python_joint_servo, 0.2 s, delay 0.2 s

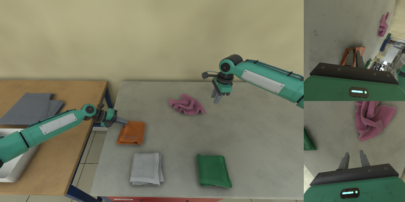R joints 79 50 -84 86 83 -87 -55, 652 -342 967, 0 -1 -100, 100 1 0, 34. L joints 46 48 -71 88 115 -44 18, 593 156 830, 11 -80 -59, 9 -58 81, 9. Torso joints 691. Base. Head 0 46. Camera 137 0 1484, 69 0 -72, 0 -100 0
right.servo_j([1.380, 0.868, -1.474, 1.504, 1.445, -1.518, -0.952])
right.gripper.move(0.034)
left.servo_j([0.811, 0.832, -1.238, 1.534, 2.009, -0.760, 0.307])
left.gripper.move(0.009)
torso.move(0.691)
base.move(0.000, 0.000, 0.000)
head.move(-0.002, 0.799)

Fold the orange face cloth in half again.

left.servo_j([0.801, 0.831, -1.232, 1.524, 2.014, -0.762, 0.289])
left.gripper.move(0.005)
